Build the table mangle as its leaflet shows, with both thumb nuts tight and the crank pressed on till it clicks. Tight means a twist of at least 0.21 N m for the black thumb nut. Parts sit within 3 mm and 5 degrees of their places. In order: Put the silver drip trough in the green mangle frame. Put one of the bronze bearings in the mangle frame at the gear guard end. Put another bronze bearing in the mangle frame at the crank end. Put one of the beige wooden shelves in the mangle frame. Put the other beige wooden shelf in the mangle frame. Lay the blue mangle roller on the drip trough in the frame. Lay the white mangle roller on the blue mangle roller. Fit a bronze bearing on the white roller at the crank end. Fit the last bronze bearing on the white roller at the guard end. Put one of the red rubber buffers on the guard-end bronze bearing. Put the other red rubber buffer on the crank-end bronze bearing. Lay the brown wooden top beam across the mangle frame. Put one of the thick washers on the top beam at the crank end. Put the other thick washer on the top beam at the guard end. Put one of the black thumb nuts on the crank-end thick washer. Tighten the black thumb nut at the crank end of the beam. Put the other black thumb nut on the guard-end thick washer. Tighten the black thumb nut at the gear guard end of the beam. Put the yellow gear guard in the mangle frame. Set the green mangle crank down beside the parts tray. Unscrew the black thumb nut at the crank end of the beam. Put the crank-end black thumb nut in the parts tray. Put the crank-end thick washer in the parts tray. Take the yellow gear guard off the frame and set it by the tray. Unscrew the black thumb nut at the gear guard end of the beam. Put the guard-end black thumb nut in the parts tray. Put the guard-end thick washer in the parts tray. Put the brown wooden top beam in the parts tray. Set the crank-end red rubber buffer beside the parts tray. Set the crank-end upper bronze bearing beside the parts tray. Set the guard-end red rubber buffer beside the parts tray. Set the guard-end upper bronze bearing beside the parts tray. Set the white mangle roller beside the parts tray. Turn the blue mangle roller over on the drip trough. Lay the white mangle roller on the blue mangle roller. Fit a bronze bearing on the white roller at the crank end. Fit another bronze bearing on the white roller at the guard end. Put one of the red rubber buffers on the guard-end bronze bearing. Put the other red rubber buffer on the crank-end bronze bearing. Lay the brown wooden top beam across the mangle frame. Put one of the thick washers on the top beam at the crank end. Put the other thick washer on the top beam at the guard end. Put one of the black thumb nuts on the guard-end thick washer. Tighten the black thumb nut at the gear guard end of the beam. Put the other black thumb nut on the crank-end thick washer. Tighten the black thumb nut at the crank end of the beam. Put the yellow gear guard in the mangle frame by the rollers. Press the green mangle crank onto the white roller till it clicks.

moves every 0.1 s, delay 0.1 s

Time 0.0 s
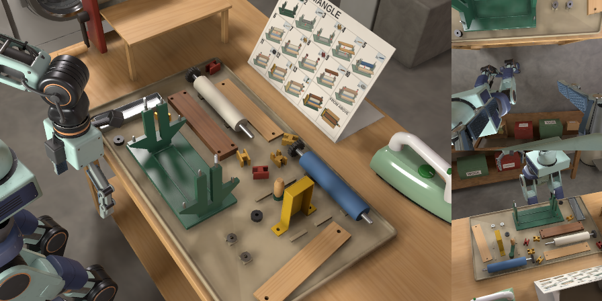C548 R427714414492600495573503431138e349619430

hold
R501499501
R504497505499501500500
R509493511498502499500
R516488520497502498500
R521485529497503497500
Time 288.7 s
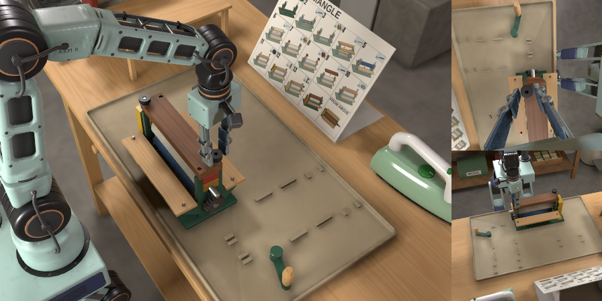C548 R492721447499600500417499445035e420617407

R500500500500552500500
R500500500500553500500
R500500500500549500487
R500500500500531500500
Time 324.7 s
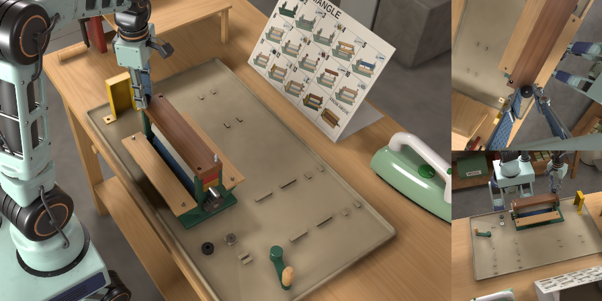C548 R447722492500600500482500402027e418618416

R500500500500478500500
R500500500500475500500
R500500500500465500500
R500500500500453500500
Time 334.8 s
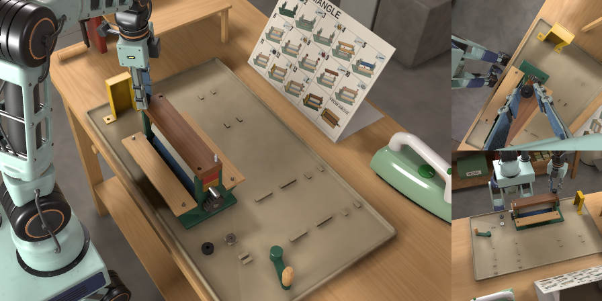C548 R447721492499600499542501591035e421618415

R500499500500553500500
R500500500500554500500
R500500500500554500500
R500500500500554500500
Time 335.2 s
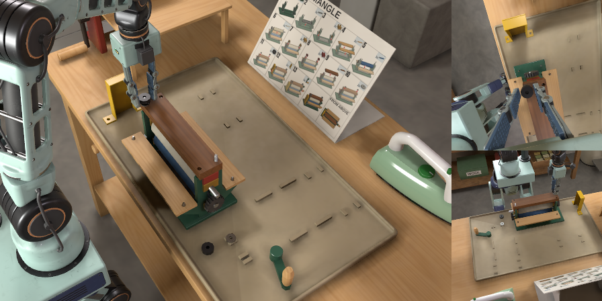C548 R447721491499600499591501542035e420618415

R500500500500554500500
R500500500500554500500
R500500500500553500500
R500500500500554500500
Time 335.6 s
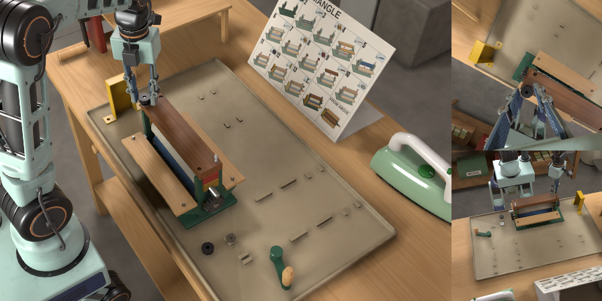C548 R447721491500600499593500463035e419618415

R500500500500554500500
R500500500500554500500
R500500500500553500500
R500500501500554500500
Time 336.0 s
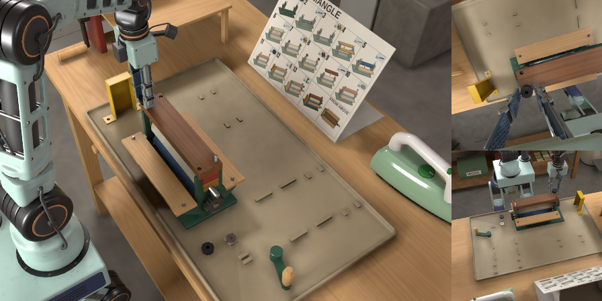C548 R447721491499600499538499407035e419618416

R500500500500554500500
R500500500500553500500
R500500500501554500500
R500500500501554500500
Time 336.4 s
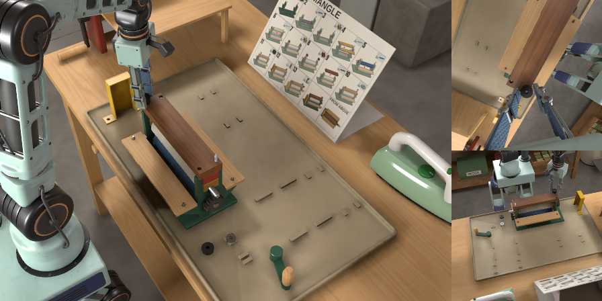C548 R447721492499600500450499413035e418618416

R500500500500554500500
R500500500500554500500
R500500500500554500500
R500500500500554500500
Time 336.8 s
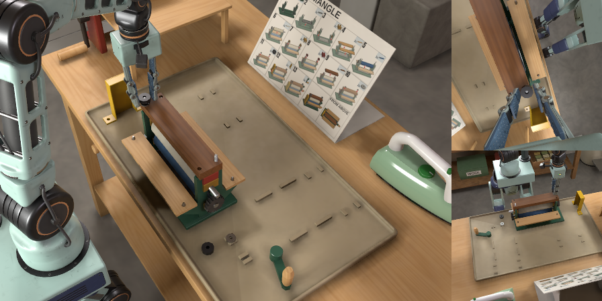C548 R447721492500600500403500477035e417618416

R500500500500549500487
R500500500500531500500
R500500500500507500500
R500500500500479500500
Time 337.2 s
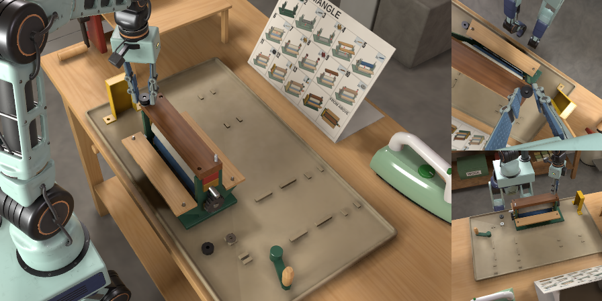C548 R447721492500600500401500512029e417618416

R500500500500457500500
R500500500500447500492
R500500500500444500500
R500500500500445500500
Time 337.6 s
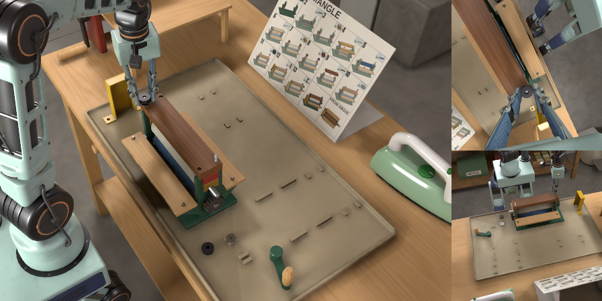C548 R447721492499600500418499443029e417618416

R500500500500446500500
R500500500500445500500
R500500500500445500500
R500500500500445500500
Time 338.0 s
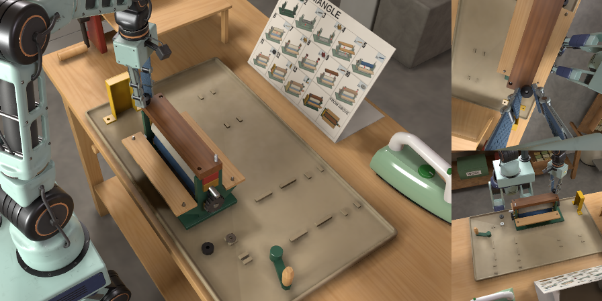C548 R447721492499600499495499400029e418618416

R500500500500444499500
R500500500500445499500
R500500500500445500500
R500500500500446500500
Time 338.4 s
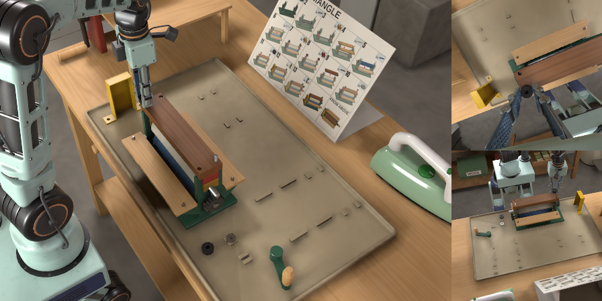C548 R447721492499600500563500422029e418618415

R500500500500446500500
R500500500500445500500
R500500500500445500500
R500500500500445500500e505501498
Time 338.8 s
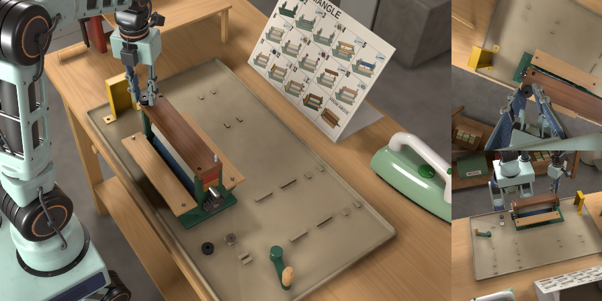C548 R447721491499600500600501492029e419618415

R500500501500445500500
R500500500500444500500
R500500500500445499500
R500500500500445500500
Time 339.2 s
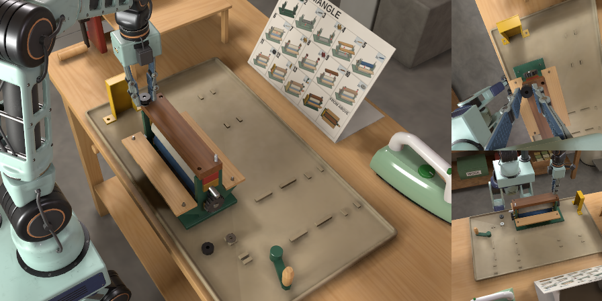C548 R447721492499600499566501575029e420618415

R500500500500445500500
R499500500500445500500
R499500500500445500500
R499500500500445500500
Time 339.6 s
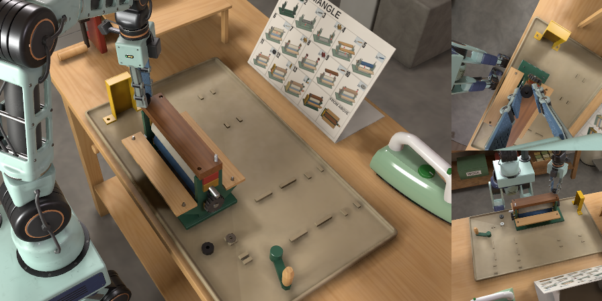C548 R447721492499600499500501600029e421618414

R499500500500445500500
R499500500500445500500
R499500500500449500500
R500500500500467500500
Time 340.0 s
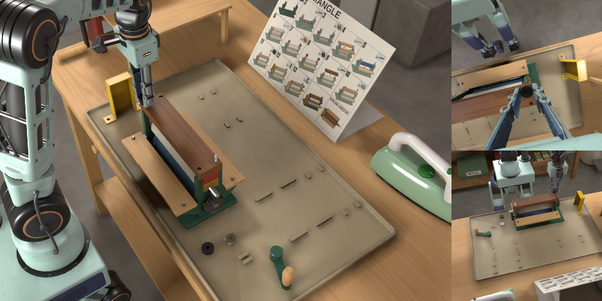C548 R447721492500600499424500565029e422618414

hold
R500500500500498500500
hold
R499500500500501500515
R499500500500506500506
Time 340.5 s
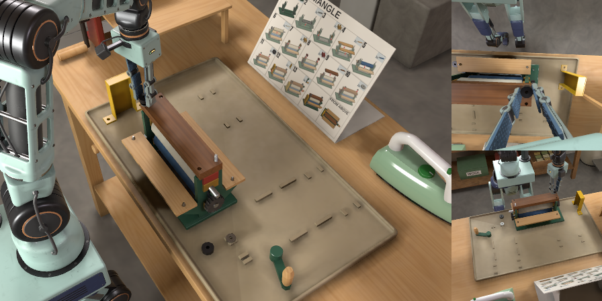C548 R447721492499600499422500562030e422618414

R500500500500514500500
R501500500500530500500
R500500500500545500500
R500500500500553500500
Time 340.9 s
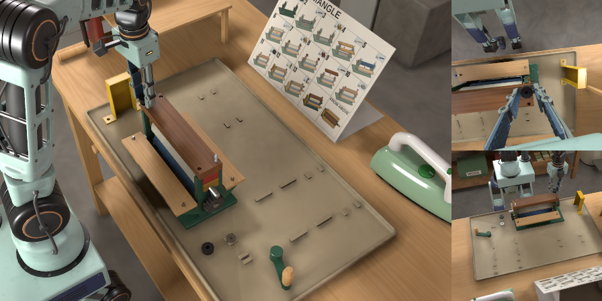C548 R447721492499600499446500584035e421618414

R500500500500554500500
R500500500500554500500
R500500500500554500500
R500500500500554500500
